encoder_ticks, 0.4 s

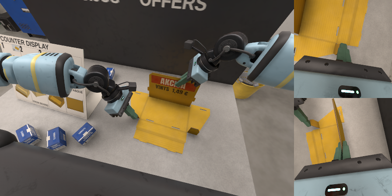R joints 117 30 -92 90 -76 60 -29, 562 -40 944, 7 51 -86, 99 -10 2, 2. L joints 119 50 -110 118 -79 46 -36, 421 119 859, -6 -52 -85, -100 9 1, 0. Torso joints 401. Base. Head 12 52. Camera 189 15 1298, 60 13 -79, 21 -98 0
3383,2394,1003,3070,1179,2732,1720,2,3404,2617,795,3392,1154,2574,1638,0,401,0,0,2048,2183,2641

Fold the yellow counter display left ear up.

3380,2391,1006,3063,1189,2739,1708,0,3373,2578,815,3301,1187,2583,1576,0,401,0,0,2048,2184,2641
